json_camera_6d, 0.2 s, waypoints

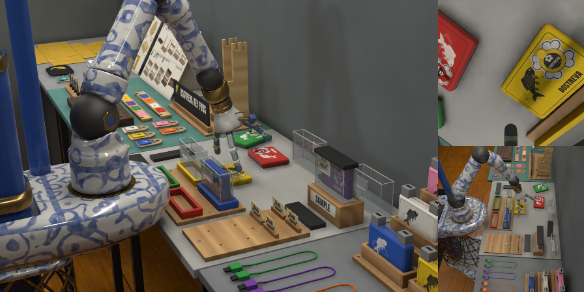R 63 19 1946, 35 82 45, -86 47 -21, 142, tips 0 -88 143, 76 44 144, -76 44 143. Base. Camera 780, -4 -93 -35
{"arm": {"position": [0.063, 0.019, 1.946], "rotation": [0.382, 0.311, -0.871, -0.856, 0.474, -0.206], "gripper": 0.142, "thumb": [0.000, -0.088, 0.143], "index": [0.076, 0.044, 0.144], "middle": [-0.076, 0.044, 0.143]}, "base": [0.000, 0.000, 0.000]}

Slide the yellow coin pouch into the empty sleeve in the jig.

{"arm": {"position": [0.064, 0.042, 1.955], "rotation": [0.381, 0.311, -0.871, -0.857, 0.473, -0.206], "gripper": 0.142, "thumb": [0.000, -0.088, 0.143], "index": [0.076, 0.044, 0.143], "middle": [-0.076, 0.044, 0.143]}, "base": [0.000, 0.000, 0.000]}
